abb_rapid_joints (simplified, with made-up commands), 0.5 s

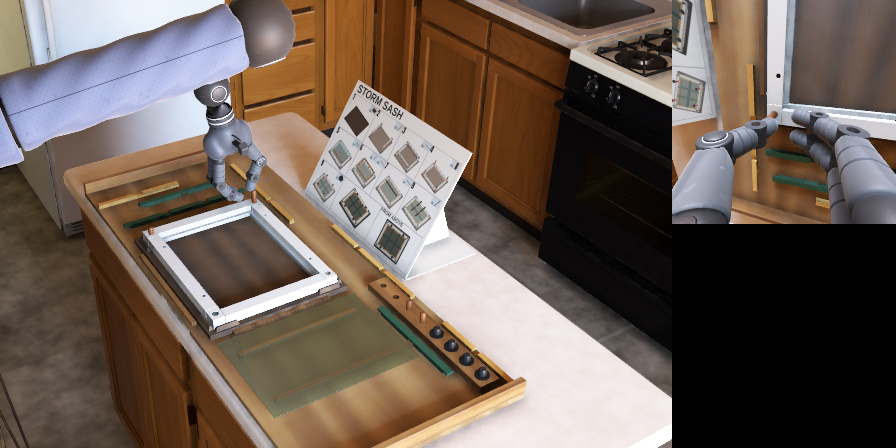R joints 102 11 -116 98 -65 -5 0, 782 61 94, 22 -1 -98, -97 6 -22, 16, tips 0 -20 176, 15 19 178, -15 19 178. Torso joints 837. Base. Camera -61 -1521 1150, 48 69 -54, 82 -57 1
MoveAbsJ [101.6,11.3,-116.4,98.5,-64.6,-5.0,-0.5], v10, fine, tool0;
g_MoveTo 16.0;
Set_thumb [0.0,-19.5,175.8];
Set_index [15.2,18.9,177.7];
Set_middle [-15.2,19.1,177.9];
Set_torso [836.5];
Set_base [0.0,0.0,0.0];

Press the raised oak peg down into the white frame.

MoveAbsJ [99.4,11.0,-117.3,97.0,-63.5,-6.2,-1.5], v50, fine, tool0;
g_MoveTo 17.8;
Set_thumb [0.0,-21.5,177.1];
Set_index [15.2,19.0,177.7];
Set_middle [-15.2,18.3,178.1];
